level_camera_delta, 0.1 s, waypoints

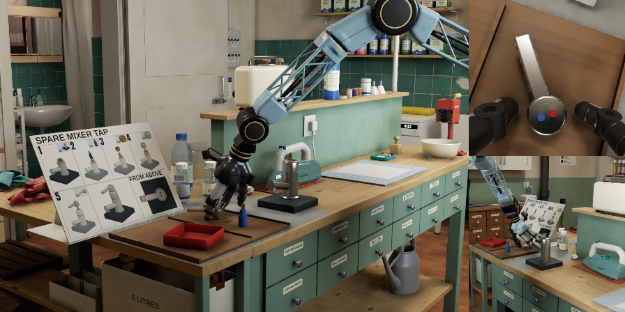R -52 447 1679, -36 91 21, 40 -5 92, 58, tips 0 -42 175, 30 114 165, 0 39 178, -30 113 166. Camera 482, 0 17 99, 100 0 0

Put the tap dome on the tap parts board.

R501490500500501500502t500498501i500510493m500502501r500511492
